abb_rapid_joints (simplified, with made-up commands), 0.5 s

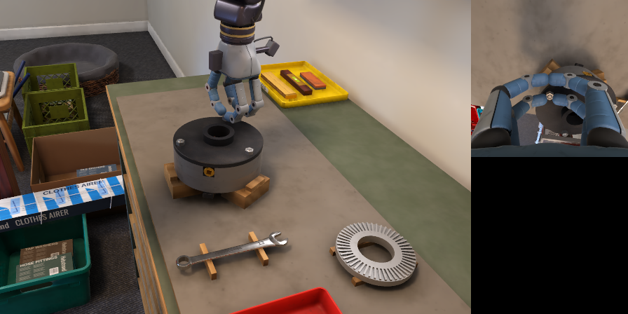R joints -26 34 82 0 64 102, 874 274 105, 0 0 -100, 24 -97 0, 0, tips 18 -7 130, 18 6 130, -18 12 131, -18 -12 131. Torso joints 293. Base. Camera 617 -377 483, 31 77 -56, 94 -35 4
MoveAbsJ [-25.9,33.5,82.4,0.3,64.0,102.0], v10, fine, tool0;
g_MoveTo 0.0;
Set_thumb [18.4,-7.3,130.2];
Set_index [18.4,5.6,130.2];
Set_middle [-18.4,12.0,130.7];
Set_ring [-18.4,-11.9,130.8];
Set_torso [293.1];
Set_base [0.0,0.0,0.0];

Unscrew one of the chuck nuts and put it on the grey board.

MoveAbsJ [-27.7,32.8,83.7,0.0,63.7,40.5], v40, fine, tool0;
Set_thumb [18.4,-6.3,129.3];
Set_index [18.4,2.6,129.2];
Set_middle [-18.4,8.1,128.7];
Set_ring [-18.4,-6.9,128.8];
